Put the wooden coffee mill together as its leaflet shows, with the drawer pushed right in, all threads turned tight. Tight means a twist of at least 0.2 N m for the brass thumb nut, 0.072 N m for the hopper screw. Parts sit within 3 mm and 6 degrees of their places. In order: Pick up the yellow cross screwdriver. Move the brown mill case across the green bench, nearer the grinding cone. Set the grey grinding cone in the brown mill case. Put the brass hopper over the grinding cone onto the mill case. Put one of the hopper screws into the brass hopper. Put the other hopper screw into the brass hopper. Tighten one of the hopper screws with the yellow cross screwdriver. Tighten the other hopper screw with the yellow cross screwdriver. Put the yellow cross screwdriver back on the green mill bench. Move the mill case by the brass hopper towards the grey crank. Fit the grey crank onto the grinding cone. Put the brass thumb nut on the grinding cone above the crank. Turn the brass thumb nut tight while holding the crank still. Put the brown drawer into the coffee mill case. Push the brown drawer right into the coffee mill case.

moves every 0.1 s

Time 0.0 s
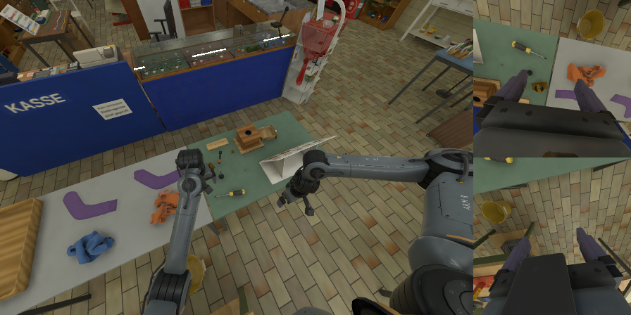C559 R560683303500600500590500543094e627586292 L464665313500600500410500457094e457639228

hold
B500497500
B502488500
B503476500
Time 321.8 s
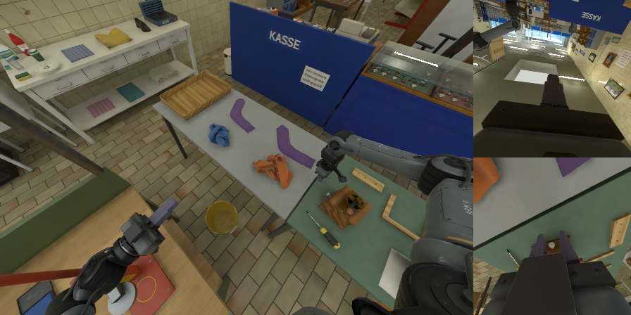C559 R614696338523597497581483556030e630589288 L457612281563491577423500564000e379597162

R498495504
hold
hold
hold
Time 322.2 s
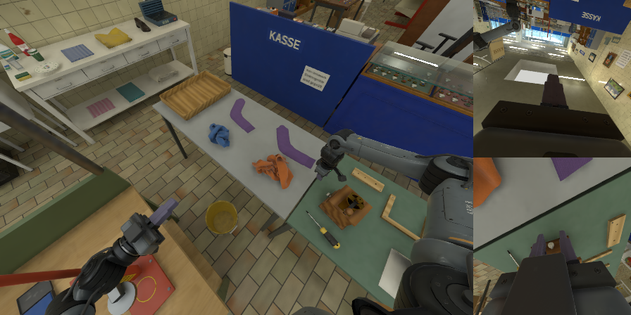C559 R614695339524597498581481556030e630588288 L457612281563491577423500564000e379597162

R500500500
hold
hold
hold
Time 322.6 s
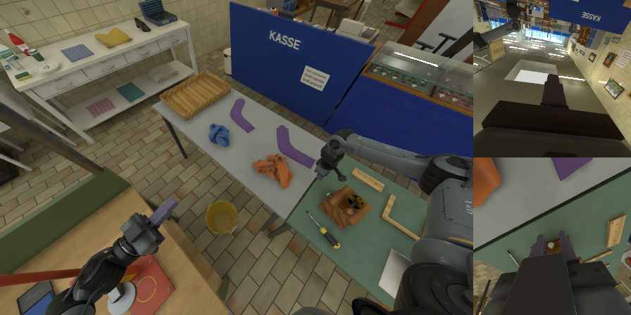C559 R614695339524597498581481556030e630588288 L457612281563491577423500564000e379597162

hold
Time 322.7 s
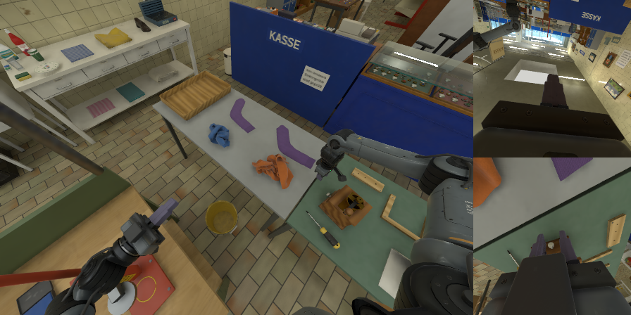C559 R614695339524597498581481556030e630588288 L457612281563491577423500564000e379597162

hold
hold
hold
hold
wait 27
done
